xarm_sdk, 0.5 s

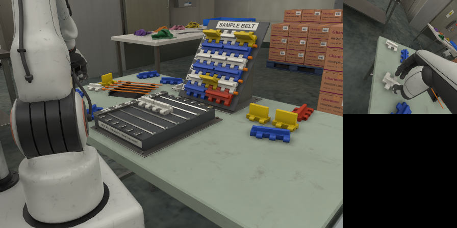R 215 583 62, 1 -1 -100, 26 96 -1, 29, tips 21 41 177, 33 91 178, 9 91 178, -14 57 93, -30 55 84. Base. Camera -9 -544 402, 48 80 -37, 85 -53 -3
arm.set_servo_cartesian([215.4, 583.4, 62.4, -179.5, 1.0, 164.7])
arm.set_gripper_position(178)
arm.move_thumb(21.4, 41.5, 176.8)
arm.move_index(33.3, 91.2, 178.4)
arm.move_middle(8.9, 91.4, 178.0)
arm.move_ring(-13.6, 56.8, 93.2)
arm.move_little(-30.1, 55.4, 84.4)
base.move(0.0, 0.0, 0.0)

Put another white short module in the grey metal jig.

arm.set_servo_cartesian([213.2, 587.2, 54.6, -180.2, 0.5, 164.5])
arm.set_gripper_position(171)
arm.move_thumb(21.4, 43.0, 176.8)
arm.move_index(33.3, 89.2, 178.4)
arm.move_middle(8.9, 89.9, 178.0)
arm.move_ring(-13.7, 57.0, 92.9)
arm.move_little(-30.1, 55.6, 83.5)
